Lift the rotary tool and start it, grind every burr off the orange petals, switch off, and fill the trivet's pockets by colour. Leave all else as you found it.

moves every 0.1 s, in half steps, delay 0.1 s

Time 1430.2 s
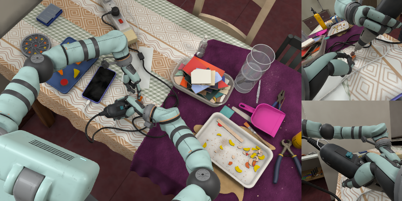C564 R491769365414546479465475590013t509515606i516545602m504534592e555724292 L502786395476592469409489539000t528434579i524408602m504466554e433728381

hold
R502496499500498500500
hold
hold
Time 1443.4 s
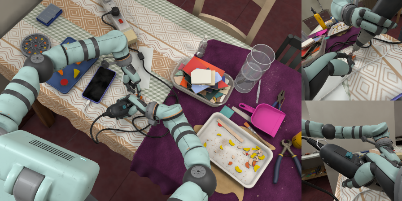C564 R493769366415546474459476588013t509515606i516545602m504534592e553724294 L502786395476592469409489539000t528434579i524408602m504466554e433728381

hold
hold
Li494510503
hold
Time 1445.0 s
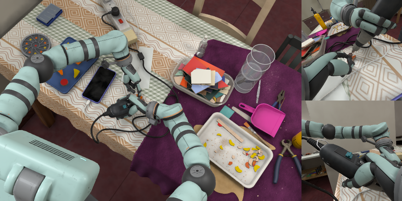C564 R494769366415546473459476588013t509515606i516545602m504534592e552724294 L503786395476592469409489539000t528434579i524408602m504466554e433728381

hold
R502496499502498499500 Li494511504
hold
hold
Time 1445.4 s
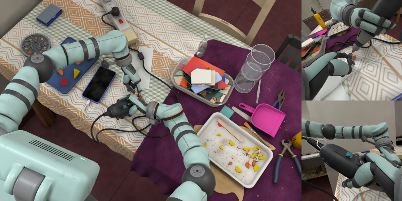C564 R494769366416546473458475587013t509515606i516545602m504534592e552724295 L502786395476592469409489539000t528434579i524408602m504466554e433728381

hold
Li494510503
Li494511503
hold
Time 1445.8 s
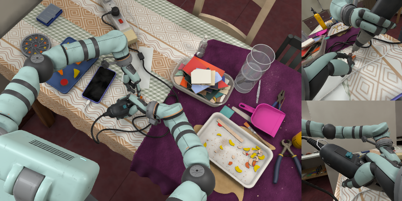C564 R494769366416546473458475587013t509515606i516545602m504534592e552724295 L502786395476592469409489539000t528434579i524408602m504466554e433728381

Li494510502
hold
hold
R502494499
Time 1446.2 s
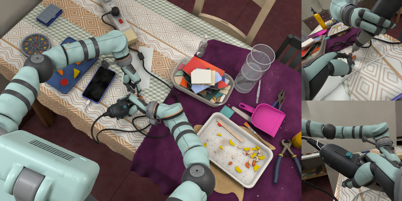C564 R494769366416546473458475587013t509515606i516545602m504534592e552724295 L502786395476592469409489539000t528434579i524408602m504466554e433728381

hold
R502496499500498500500
hold
hold
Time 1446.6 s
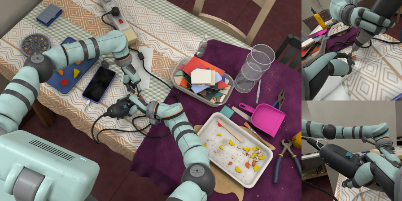C564 R494769366416546472458475587013t509515606i516545602m504534592e552724295 L502786395476592469409489539000t528434579i524408602m504466554e433728381

Li494510503
hold
hold
hold
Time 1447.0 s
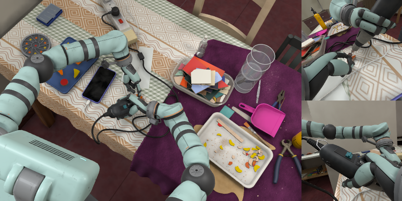C564 R494769366416546472458475587013t509515606i516545602m504534592e552724295 L502786395476592469409489539000t528434579i524408602m504466554e433728381

Li494510503
hold
hold
hold
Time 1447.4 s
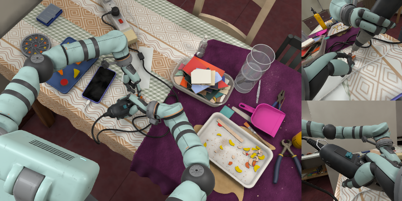C564 R494769366416546472458475587013t509515606i516545602m504534592e552724295 L502786395476592469409489539000t528434579i524408602m504466554e433728381

R503496500
R503496500500498500500
R503496497500496500500
hold
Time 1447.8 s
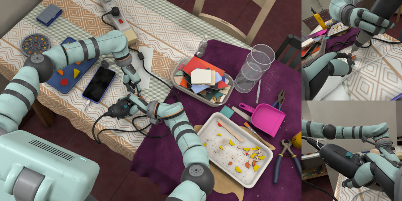C564 R494769366416546472457475587013t509515606i516545602m504534592e552725295 L502786395476592469409489539000t528434579i524408602m504466554e433728381

hold
hold
R502496499
Li494510504
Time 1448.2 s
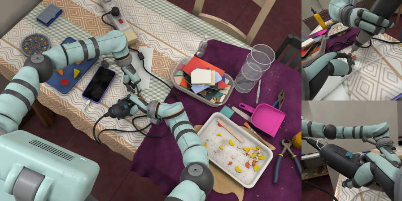C564 R494769366416546471456475586013t509515606i516545602m504534592e551725295 L502786395476592469409489539000t528434579i524408602m504466554e433728381

hold
hold
Li494511503
Li494512503
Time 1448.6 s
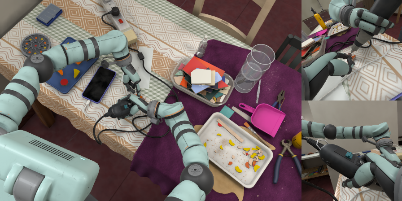C564 R494769366416546471456475586013t509515606i516545602m504534592e551725295 L502786395476592469409489539000t528434579i524408603m504466554e433728381

hold
Li494511503
R500496500499498498500 L495516497i494510502
hold
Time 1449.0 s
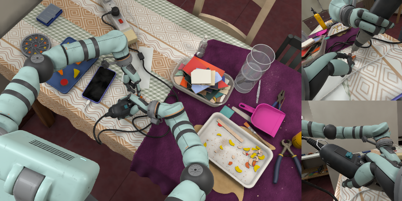C564 R494769366416546471456475586013t509515606i516545602m504534592e551725295 L503786395476592469409490539000t528434579i524408603m504466554e433728381

Li494509502
hold
hold
R502498499
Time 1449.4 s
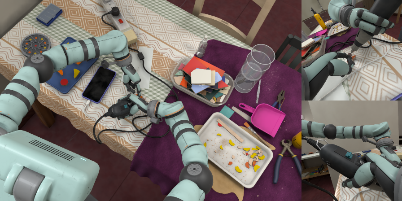C564 R494769366417546470455476586013t509515606i516545602m504534592e551724296 L502786395476592469409490540000t528434579i524408602m504466554e433728381

hold
Li494509503
hold
hold
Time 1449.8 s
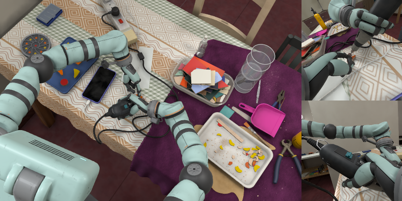C564 R494769366417546470455476586013t509515606i516545602m504534592e551725296 L502786395476592469409490540000t528434579i524408602m504466554e433728381

hold
hold
hold
hold
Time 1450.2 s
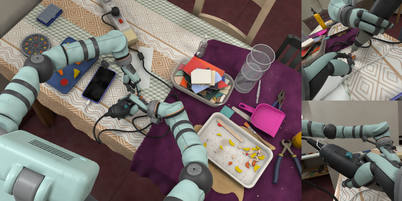C564 R494769366417546470456476586013t509515606i516545602m504534592e551725296 L502786395476592469409490540000t528434579i524407602m504466554e433728381

hold
hold
hold
Li494510502
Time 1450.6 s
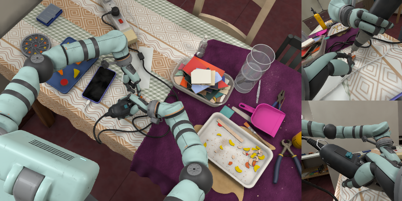C564 R494769366417546470456476586013t509515606i516545602m504534592e551725296 L502786395476592469409490540000t528434579i524407602m504466554e433728381

hold
hold
Li494511503
hold
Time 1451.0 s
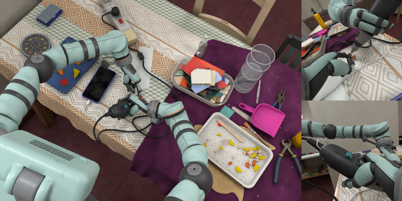C564 R495769366417546470456476586013t509515606i516545602m504534592e551725296 L502786395476592469409489540000t528434579i524408601m504466554e433728381

R501496502 Li494511503
hold
R502496499
Li494512504
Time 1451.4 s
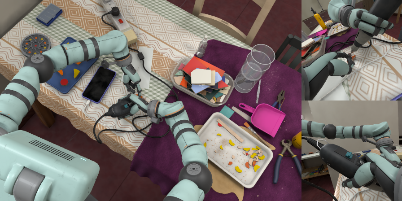C564 R495769366417546470455476586013t509515606i516545602m504534592e550725296 L502786395476592469409489540000t528434579i524408601m504466554e433728381

hold
hold
Li494510503
hold
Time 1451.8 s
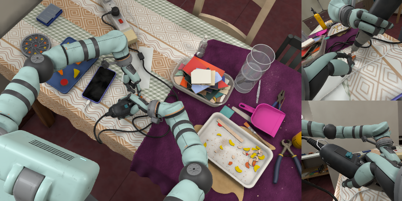C564 R495769366417546470455476586013t509515606i516545602m504534592e550725296 L502786395476592469409490539000t528434579i524408602m504466554e433728381

hold
R502496499502498499500
hold
R503496500500498500500
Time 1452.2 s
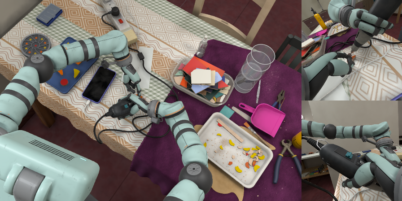C564 R495769366417546469455476586013t509515606i516545602m504534592e550725296 L502786395476592469409490539000t528434579i524408602m504466554e433728381

hold
R502496499
hold
hold
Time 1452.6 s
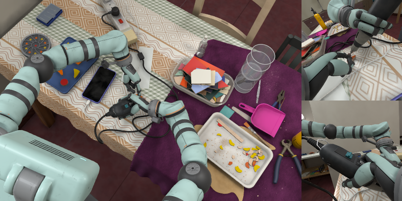C564 R495769366417546469454476586013t509515606i516545602m504534592e550725296 L502786395476592469409490540000t528434579i524408602m504466554e433728381

hold
hold
hold
hold
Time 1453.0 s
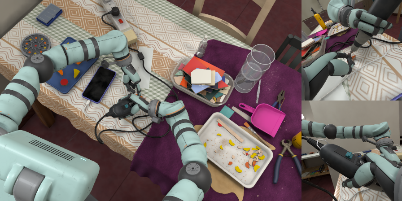C564 R495769366417546469454476586013t509515606i516545602m504534592e550725296 L502786395476592469409490540000t528434579i524408602m504466554e433728381

hold
hold
hold
hold
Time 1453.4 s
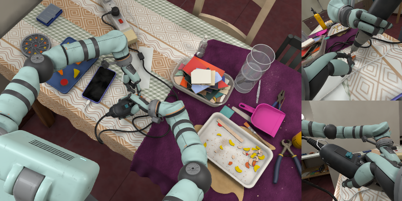C564 R495769366417546469454476586013t509515606i516545602m504534592e550725296 L502786395476592469409490540000t528434579i524408602m504466554e433728381

R501496502
hold
hold
hold
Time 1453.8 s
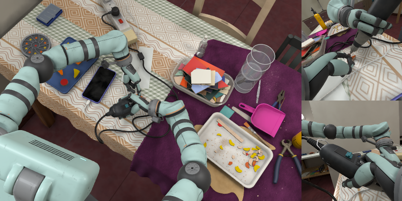C564 R495769366417546469454476586013t509515606i516545602m504534592e550725296 L502786395476592469409490540000t528434579i524408602m504466554e433728381

hold
hold
hold
R502496499
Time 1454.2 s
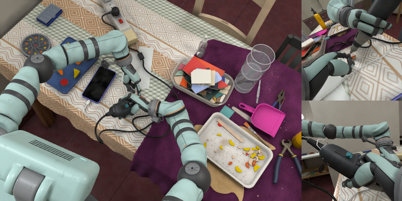C564 R495769366417546469454476586013t509515606i516545602m504534592e550725296 L502786395476592469409490540000t528434579i524408602m504466554e433728381

hold
hold
hold
hold
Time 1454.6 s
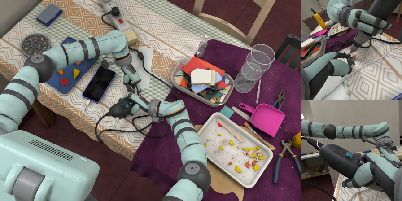C564 R495769366417546469454476586013t509515606i516545602m504534592e550725296 L502786395476592469409490540000t528434579i524408602m504466554e433728381

hold
hold
Li494509503
R500496500
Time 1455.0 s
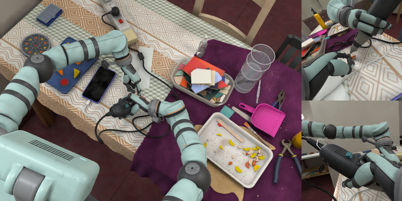C564 R495769366417546469454476586013t509515606i516545602m504534592e550725296 L502786395476592469409490540000t528434579i524408602m504466554e433728381

hold
hold
R502496499
hold
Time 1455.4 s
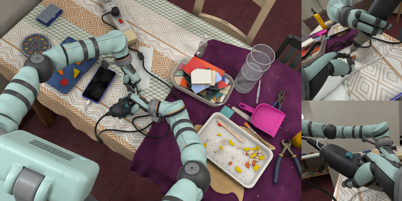C564 R495769367417546469454476586013t509515606i516545602m504534592e549725296 L502786395476592469409490540000t528434579i524407602m504466554e433728381

hold
hold
hold
hold
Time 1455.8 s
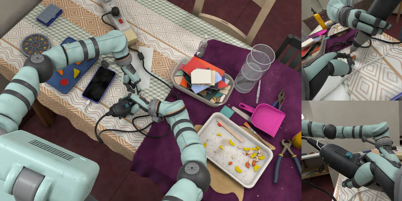C564 R495769367417546469454476586013t509515606i516545602m504534592e549725296 L502786395476592469409490540000t528434579i524407602m504466554e433728381

R503496500
hold
hold
hold
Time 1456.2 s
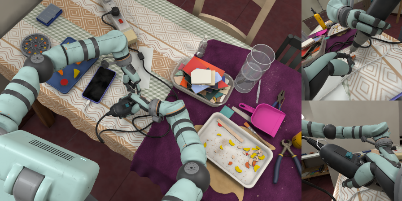C564 R496769367417546469454476586013t509515606i516545602m504534592e549725297 L502786395476592469409490540000t528434579i524407602m504466554e433728381

hold
hold
R500496500 Li494510502
hold
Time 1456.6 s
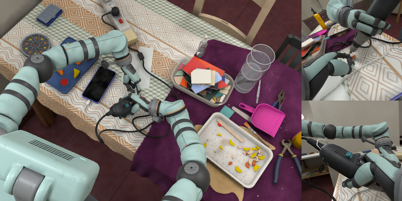C564 R495769367417546469454476586013t509515606i516545602m504534592e549725297 L502786395476592469409490540000t528434579i524407602m504466554e433728381

hold
Li493511503
hold
hold
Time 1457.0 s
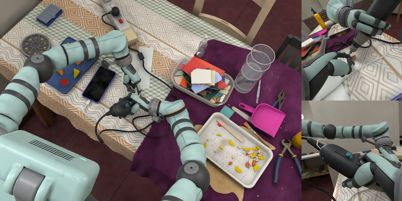C564 R495769367417546469454476586013t509515606i516545602m504534592e549725297 L502786395476592469409489540000t528434579i524408601m504466554e433728381

hold
Li494512503
hold
Li494512504
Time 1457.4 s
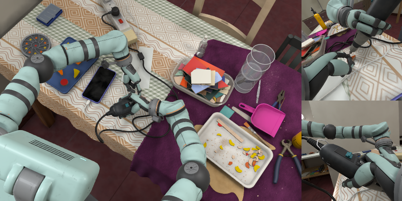C564 R495769367417546469454476586013t509515606i516545602m504534592e549725297 L502786395476592469409489540000t528434579i524408601m504466554e433728381

Li494513504
Li494512504
R503496500 Li494511503
hold
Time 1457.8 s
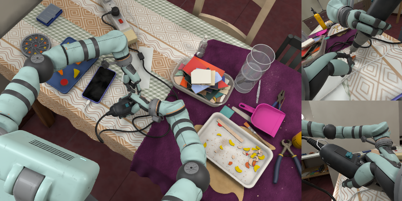C564 R495769367417546469454476586013t509515606i516545602m504534592e549725297 L503786395476592469409490539000t528434579i524408602m504466554e433728381

R500496500
hold
hold
R502496499
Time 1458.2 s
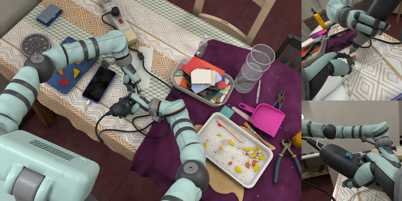C564 R495769367417546469454476586013t509515606i516545602m504534592e549725297 L503786395476592469409490539000t528434579i524408602m504466554e433728381

hold
hold
hold
hold
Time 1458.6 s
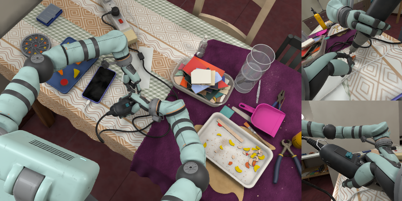C564 R496769367417546469454476586013t509515606i516545602m504534592e549725297 L503786395476592469409490539000t528434579i524408602m504466554e433728381

hold
Li494510503
hold
hold
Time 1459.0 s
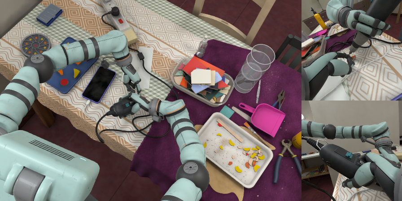C564 R496769367417546469454476586013t509515606i516545602m504534592e549725297 L502786395476592469409490539000t528434579i524408602m504466554e433728381

hold
hold
hold
hold
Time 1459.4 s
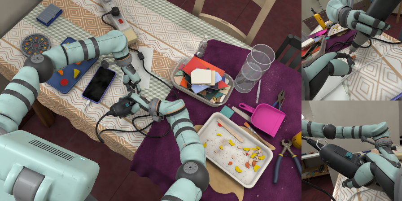C564 R496769367417546469454476586013t509515606i516545602m504534592e549725297 L502786395476592469409490539000t528434579i524408602m504466554e433728381

R502496499
hold
hold
R503496497
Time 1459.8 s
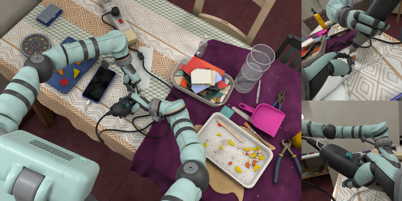C564 R496769367417546469454476586013t509515606i516545602m504534592e549725297 L502786395476592469409490540000t528434579i524408602m504466554e433728381

R503496497500498500500
hold
R500496497502498499500
hold
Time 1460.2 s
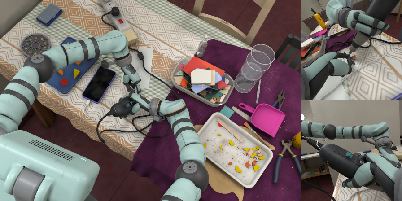C564 R496769367417546468454476585013t509515606i516545602m504534592e548725297 L502786395476592469409490540000t528434579i524408602m504466554e433728381

hold
hold
R502496499
hold
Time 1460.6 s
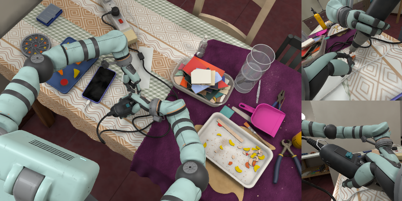C564 R496769367417546468453475585013t509515606i516545602m504534592e548725297 L502786395476592469409490540000t528434579i524408602m504466554e433728381

R502496499
hold
hold
hold
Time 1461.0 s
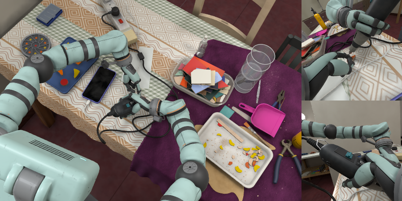C564 R496769367417546468453475585013t509515606i516545602m504534592e548725297 L502786395476592469409490540000t528434579i524408602m504466554e433728381

hold
hold
hold
hold
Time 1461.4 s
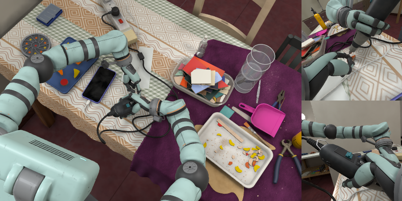C564 R496769367417546468453475585013t509515606i516545602m504534592e548725297 L502786395476592469409490540000t528434579i524408602m504466554e433728381

R501496502
hold
hold
hold
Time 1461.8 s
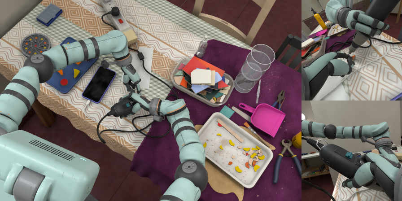C564 R496769367417546468453475585013t509515606i516545602m504534592e548726297 L502786395476592469409490540000t528434579i524408602m504466554e433728381

Li494511503
hold
hold
hold
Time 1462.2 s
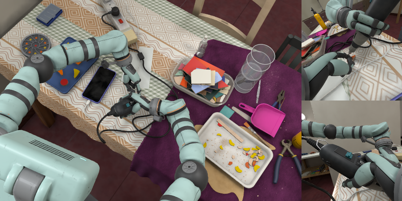C564 R496769367417546468453475585013t509515606i516545602m504534592e548726297 L502786395476592469409490539000t528434579i524408602m504466554e433728381

hold
hold
hold
hold
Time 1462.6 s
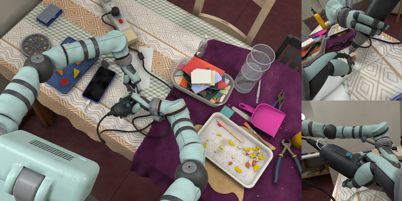C564 R496769367417546468453475585013t509515606i516545602m504534592e548726297 L502786395476592469409490539000t528434579i524408602m504466554e433728381

hold
R500496500500502500500
hold
hold
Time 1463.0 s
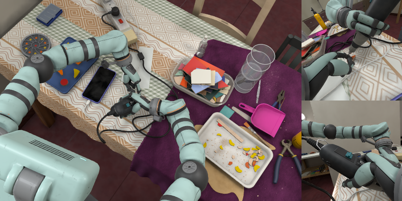C564 R496769367417546468454475585013t509515606i516545602m504534592e548726297 L502786395476592469409490539000t528434579i524408602m504466554e433728381

hold
hold
hold
hold
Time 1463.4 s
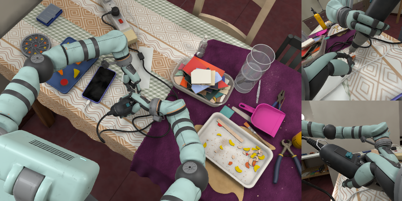C564 R496769367417546469454475585013t509515606i516545602m504534592e548726297 L502786395476592469409490539000t528434579i524408602m504466554e433728381

R500496500
hold
hold
hold
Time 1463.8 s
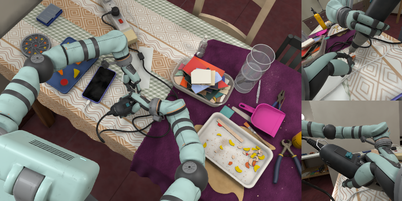C564 R496770368417546469454475585013t509515606i516545602m504534592e548726297 L502786395476592469409490539000t528434579i524408602m504466554e433728381

hold
hold
hold
R500496500
